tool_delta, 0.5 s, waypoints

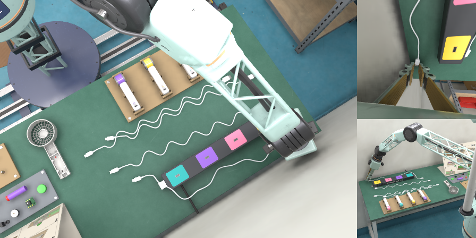R 399 993 142, 43 90 10, -33 5 94, 16. Base. Camera 1024, 1 98 20, 100 -1 0

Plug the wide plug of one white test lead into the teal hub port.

R497503493498501501507 B500500500
